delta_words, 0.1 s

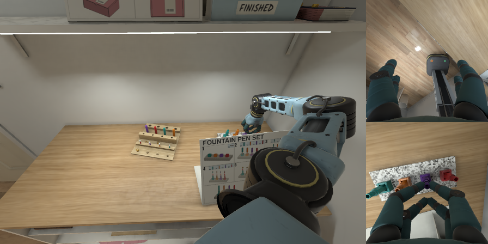R 382 574 577, 8 99 13, 99 -6 -13, 5, tips 19 -11 130, 19 10 132, -19 7 130, -19 -4 131. L -477 294 80, 0 100 0, 70 0 72, 112, tips 19 66 131, 19 -66 131, -19 -66 131, -19 66 131. Base. Head -46 41. Camera 680, 0 66 75, 100 0 0

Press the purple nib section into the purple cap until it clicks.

R down 9 near 1 close 5t500508496i500487495m500490495r500510495 L right 0 B500500500 E500500
